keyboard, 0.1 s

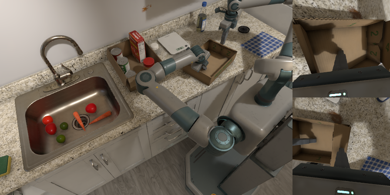R 434 839 1032, -1 100 -1, 71 1 71, 0. L 313 948 912, 37 85 38, 60 -53 60, 0. Base. Camera 1113, -7 81 59, 100 8 0

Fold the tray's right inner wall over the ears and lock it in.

R> a1 f3 s2
